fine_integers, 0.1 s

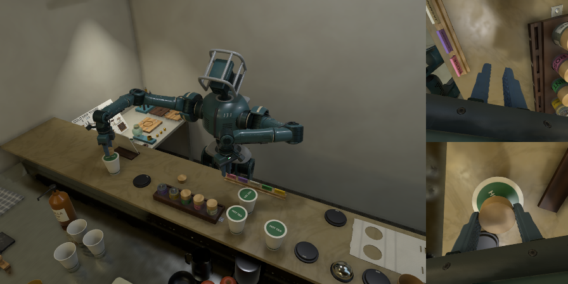R 524 -450 156, 2 -4 -100, -88 -47 1, 49. L 412 188 154, -1 0 -100, 89 -45 -1, 19. Base. Camera 1341 615 1063, -72 -38 -58, -46 89 -2
52417,-44989,15621,26639,-16080,572,4857,41178,18825,15385,-26689,-16504,88,1916,0,0,0

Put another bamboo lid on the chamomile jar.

52800,-39369,15519,27098,-15094,842,4039,36877,22926,14385,-25153,-18771,92,1916,24,6,0
